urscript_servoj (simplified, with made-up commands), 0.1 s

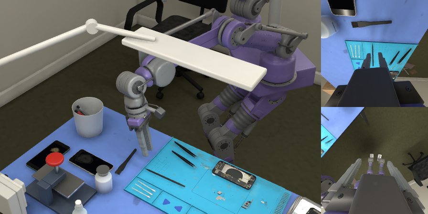R joints -31 14 63 -4 83 31, 409 62 1154, 0 0 -100, 0 -100 0, 80. L joints 28 61 88 -11 87 -63, 551 553 835, -19 19 -96, -60 -80 -4, 22. Torso joints 270. Camera 745 1462 1730, -19 -77 -61, -98 21 4
right: servoj([-0.5373, 0.2441, 1.1030, -0.0775, 1.4403, 0.5423])
right: rq_move(0)
left: servoj([0.4829, 1.0577, 1.5353, -0.1846, 1.5211, -1.1043])
left: rq_move(185)
set_torso([0.270])

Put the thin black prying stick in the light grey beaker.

left: servoj([0.4991, 1.1070, 1.5657, -0.2713, 1.5590, -1.1953])
